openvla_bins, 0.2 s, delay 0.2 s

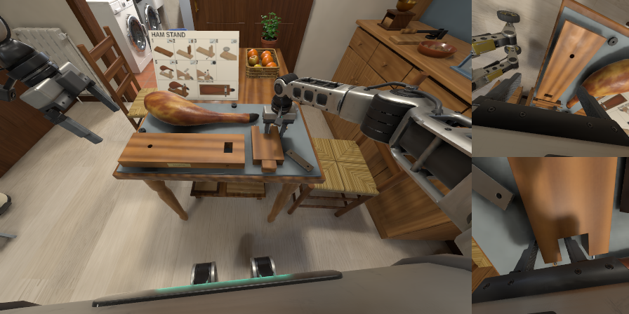R 157 -97 668, 0 60 80, -100 -1 1, 52. L -331 -90 408, 34 54 77, -9 -79 60, 110. Base. Head -5 53. Camera 1268, 0 -60 -80

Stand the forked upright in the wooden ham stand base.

128 125 125 135 128 128 0 128 128 128 128 128 128 255 128 128 128 128 128
